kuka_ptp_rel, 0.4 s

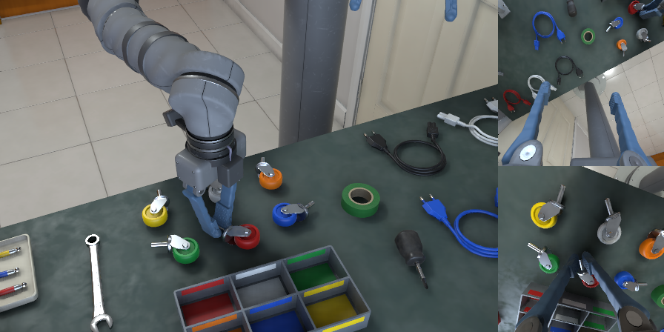R joints 62 25 -65 72 100 -114 25, 620 -169 821, 0 0 -100, -80 59 0, 7. L joints 97 35 -78 119 -121 126 -150, 403 101 1087, 0 0 -100, -21 -98 0, 124. Camera 1138 -81 1413, -74 -5 -67, -6 100 -1

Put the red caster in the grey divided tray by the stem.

R: PTP_REL {A1 0.83, A2 0.34, A3 -0.09, A4 0.78, A5 1.34, A6 -1.15, A7 1.08}
R: GRIP(0.0)
